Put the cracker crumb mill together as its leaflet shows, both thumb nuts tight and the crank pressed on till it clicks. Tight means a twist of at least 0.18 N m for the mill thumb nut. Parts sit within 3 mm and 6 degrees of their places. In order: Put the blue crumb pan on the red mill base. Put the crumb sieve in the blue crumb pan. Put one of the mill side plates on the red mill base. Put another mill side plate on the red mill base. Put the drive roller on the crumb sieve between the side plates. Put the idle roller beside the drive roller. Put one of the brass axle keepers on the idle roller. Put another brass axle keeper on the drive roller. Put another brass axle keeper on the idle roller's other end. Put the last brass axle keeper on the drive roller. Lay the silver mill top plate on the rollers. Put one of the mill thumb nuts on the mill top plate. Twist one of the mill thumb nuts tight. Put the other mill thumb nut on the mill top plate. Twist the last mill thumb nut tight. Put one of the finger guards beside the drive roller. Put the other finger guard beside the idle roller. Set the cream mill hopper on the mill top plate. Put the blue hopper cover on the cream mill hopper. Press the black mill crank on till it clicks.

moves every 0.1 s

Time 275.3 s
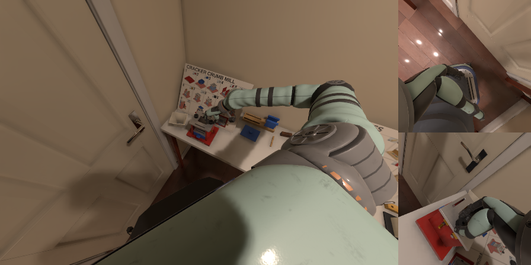C557 R517644358502600499405502531016t513524604i518552605m504554605e598570324 L437738245534551579525414544080t513510603i518411604m503410605e441626201 E471557

R499499499500545500500t503515496i499487496m500493498
R500499500501547500500
R500498500502547500500
R500498500502547500500
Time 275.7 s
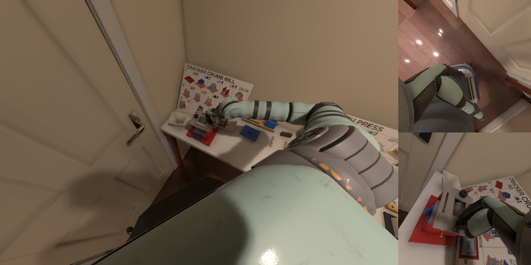C557 R517644358500600498447502585016t513524604i518552606m503554605e599583317 L437738245534551579525414544080t513510603i518411604m503410605e440626200 E471557

R500499500501547500500
R500499500501547500500
R500499499501547499500
R500498499501535499500
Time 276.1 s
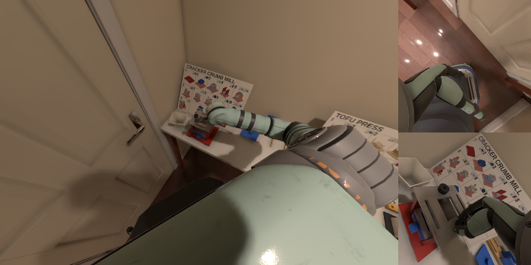C557 R517644359499600499514501599016t513524604i518552606m503553605e587601312 L437738245534551579525414545080t513510603i518411604m503410605e440626200 E471557

R500498498500516499500
hold
hold
Rt502511497i499491497m500496498
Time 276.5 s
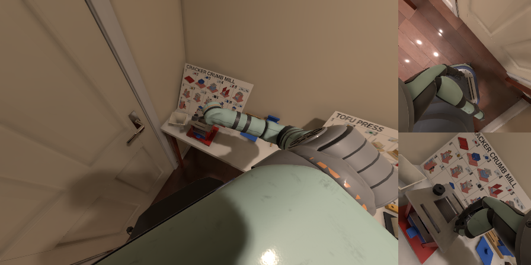C557 R517644359499600499521501598016t514523605i518552606m503553605e583605310 L437738245534551579525414545080t513510603i518411604m503410605e440626200 E471557

R500499498500500499500t500503499i500497499m500499499
Rt500499500i500501500m500501500
R500498498500497500500t500499500i500501500m500501500
R500498498500480500500t500498500i500502500m500502500
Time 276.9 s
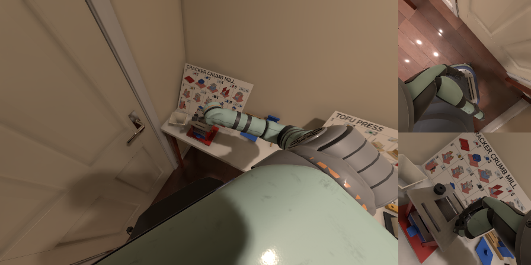C557 R517644359500600499515501599020t513522605i518554606m503555605e583605310 L437738245534551579525414544080t513510603i518411604m503410605e441626200 E471557

R500499499500461500500t500497500i500502500m500502500
R500499499500453500500t500494500i500506499m500505500
R500498498500451500500i500507499
R500498498499451501500t499499500i500504499
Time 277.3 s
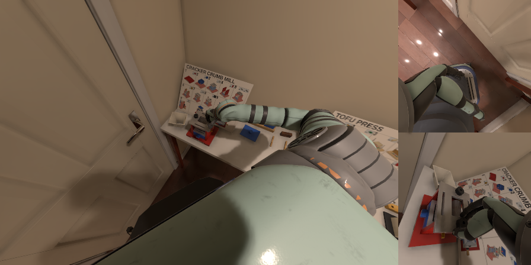C557 R517645358502600499447501585031t513517605i518560605m503560605e596588315 L437738245534551579525414544080t513510603i518411604m503410605e440626200 E471557

R500498499499452501500
R500498500499454501500
R500498500499457501500e495460522
R501497502500459501500
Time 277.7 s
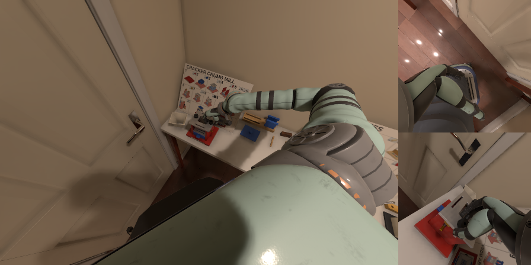C557 R517645358502600500405502532030t513518605i518561605m503560605e599571323 L437738245534551579525414544080t513510603i518411604m503410605e440627201 E471557

R501497503500459500500
R500497501500457501500t500506500i500496500m500495500
R499497499499454501500
R499497499499461501500t500506500i500496500m500495500
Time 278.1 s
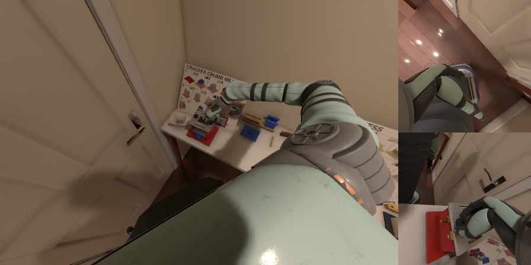C557 R517645358501600501405501468022t513522605i518557605m503556605e592572328 L437738245534551579525414544080t513510603i518411604m503410605e440626201 E471557

R499497499499480501500t500502500i500496500m500494500
Rt500499500i500496500
Ri500496500m501499499
Ri500496500
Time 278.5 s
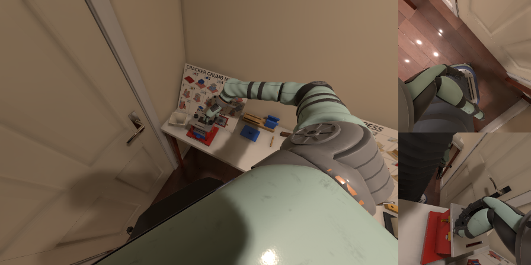C557 R517645358500600500409500458020t513521605i518554605m503554606e590573329 L437739245534551579525414544080t513510603i518411604m503410605e441626201 E471557

Rt500505499i500499500m500497499
R499499500500509499500t500514496i499494498m500494498
R499499500500529499500t501520494i499490496m500492498
R500498499501542500500
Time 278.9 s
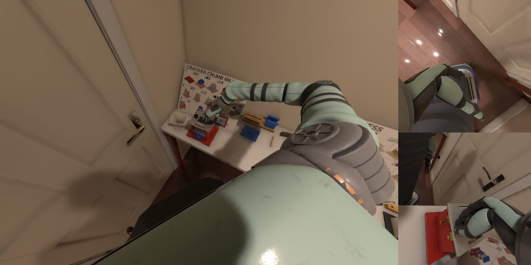C557 R517645358501600500403501478017t513523604i518553605m503553605e593572327 L437739245534551579525414544080t513510603i518411604m503410605e441626201 E471557

R500498499501543500500t501519494i499490496m500492497
R499499499500540500500t501520493i499488496m501491497
R498499499500540501500t502522492i499486495m501490496e511511487
R499498499500541501500t502523491m501489496
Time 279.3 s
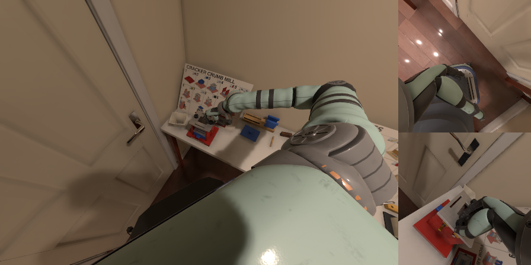C557 R517645358501600498412502547016t512524604i517552605m504554606e599569324 L437739245534551579525414544080t513510603i518411604m503410605e441626201 E471557

R500498499501544500500t504524491
R499498500501547500500
R499498500501549500500
R500498500501549500500
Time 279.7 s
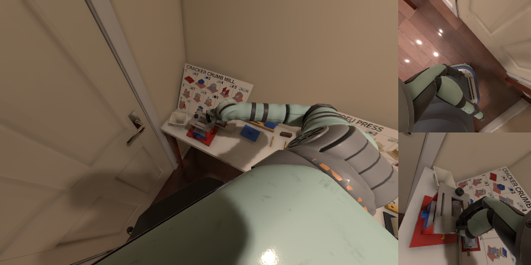C557 R517645358500600498463502593016t510524604i518552605m504555606e597585317 L437739245534551579525414544080t513510603i518411604m503410605e441626201 E471557

R500498501501549499500
R500498500501548499500
R501498500501534499500t510524491i499488495m500487495
R501498499501515499500
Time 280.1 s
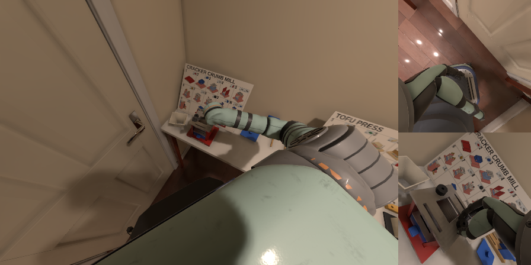C557 R517645359499600499517501598016t506524604i518550604m503555606e585601313 L437739245534551579525414545080t513510603i518411604m503410605e441626201 E471557

Rt514524491
R502498499
Rt513522492i498490496m501488495
Rt506510498i499496499m500495498
Rt499500500i499500500m500501500
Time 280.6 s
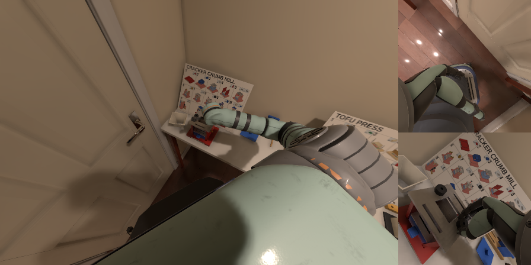C557 R517645359499600500520500598017t505524604i519551605m503556606e584602313 L437739245534551579525414544080t513510603i518411604m503410605e441626201 E471557

Rt500499500i500501500m500501500
Rt501498500i500502500m500502500
Rt501498500i500502500m500502500
Rt501497500i500504500m500504500
Rt504493500i499510500m500507499
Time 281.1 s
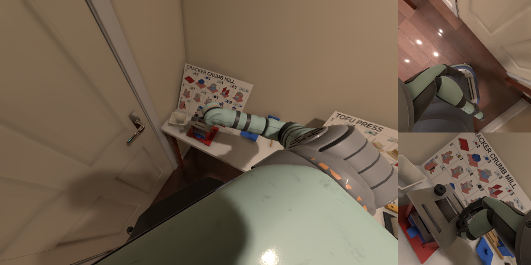C557 R517645359499600500521500598023t505521604i519554605m503559607e584602313 L437739245534551579525414544080t513510603i518411604m503410605e441626201 E471557

Rt505494500i499511500m500505499
Rt505496500i499506500m501502499
Rt504499500
hold
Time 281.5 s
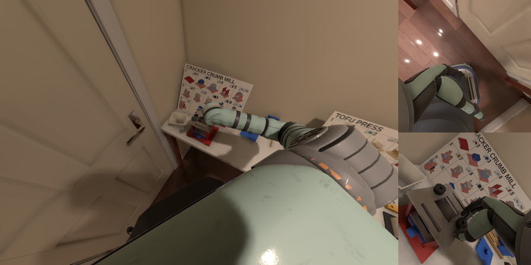C557 R517645359499600500521500598035t511516604i518563605m503563605e583603313 L437739245534551579525414544080t513510603i518411604m503410605e441626201 E471557

hold
R500493499
R501486500t501502501i500498501m500497500
R508482501500501500500t500504501i500496501m500495500
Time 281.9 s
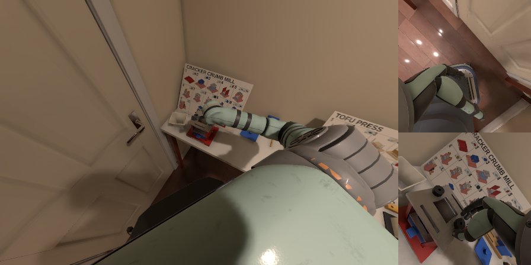C557 R517642359499600500521500598034t512516604i518563605m504562605e584602313 L437739245534551579525414544080t513510603i518411604m503410605e441626201 E471557

R517482502500502500500t500504500i500495500m500495500
R531487504500503500500t500505500i500495500m500496500
R544494506500504499500t501507499i500495499
R551499506500504499500t500501500i500498500e539474488
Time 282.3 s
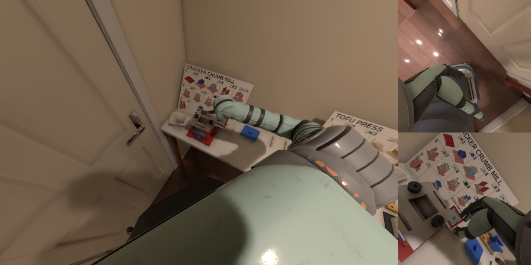C557 R530637361500600500525500597023t513521604i518557606m504557605e594597310 L437739245534551579525414544080t513510603i518411604m503410605e441626201 E471557

R552502506500504500500t500504499i500496499m500498499
R551503507500505500500t500499500i500501500m499500500
R551503507500505500500
R551504507500504500500m500501500
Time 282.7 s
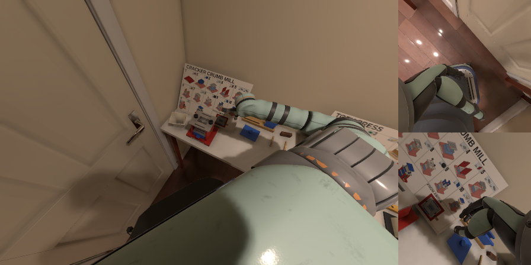C557 R553639364499600499532501595020t513523604i518556605m503556605e609584303 L437738245534551579525414544080t513510603i518411604m503410605e440626201 E471557

R551505507500504499500
R550506507500505499500
R550506507500505500500e515475488
R550506507500505500500
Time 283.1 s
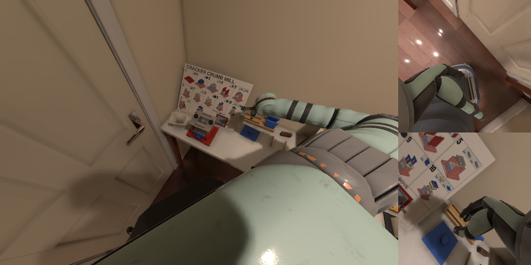C557 R576642368499600499538501592022t513522604i518557605m504557605e618572297 L437738245534551579525414544080t513510603i518411604m503410605e440626201 E471557

R550506507501505499500
R550507506501504499500
R549509506500504499500
R545510506500504499500
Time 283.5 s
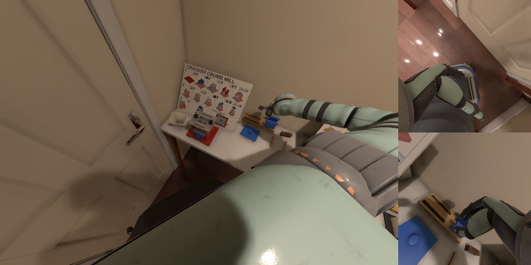C557 R599646371499600499544501590022t513522604i518557605m504557605e621566293 L437738245534551579525414544080t513510603i518411604m503410605e440626201 E471557

R537510505500504500500
R524510503
R512509501
R504504500501501499500
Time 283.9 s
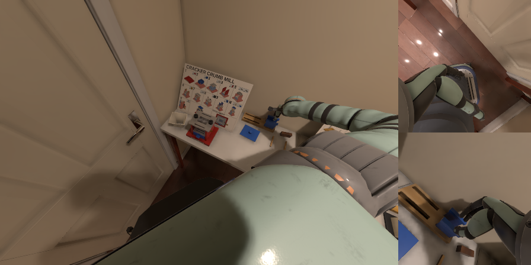C557 R611651373499600499547501588022t513522604i518557605m504557605e621568292 L437738245534551579525414544080t513510603i518411604m503410605e440626201 E471557

hold
R498499500
hold
hold
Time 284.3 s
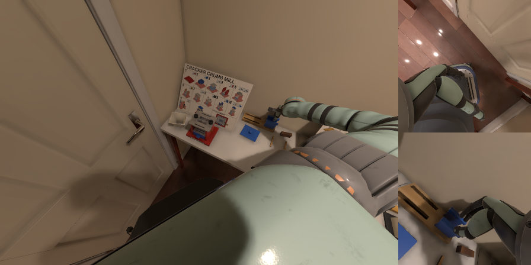C557 R611651373499600500548500588022t513522604i518557605m504557605e621569292 L437738245534551579525414544080t513510603i518411604m503410605e440626201 E471557

Re499513492
Re497530483
R499498500e493539479
Re488542479
